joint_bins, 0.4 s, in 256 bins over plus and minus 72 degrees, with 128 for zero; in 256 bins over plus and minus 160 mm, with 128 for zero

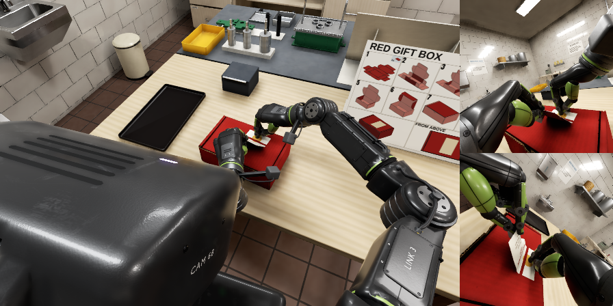R joints 77 25 -80 71 108 -45 -40, 587 5 939, 9 27 -96, 30 91 28, 0, tips 16 52 120, 25 51 126, 5 40 120, -10 43 56, -22 42 51. L joints 40 13 -66 116 -40 -101 88, 512 41 982, 75 0 -66, -58 -48 -66, 0, tips 15 -42 124, 24 -48 125, 6 -47 125, -10 -43 56, -22 -42 51. Torso joints 406. Base. Camera 23 -121 1549, 59 25 -77, 32 -94 -5

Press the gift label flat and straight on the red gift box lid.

133 129 130 131 127 124 133 0 128 128 128 128 128 128 128 128 128 128 128 128 128 128 128 128 128 128 129 128 128 128 0 127 134 131 129 126 129 128 126 129 128 128 128 128 128 128 128 128 128 128
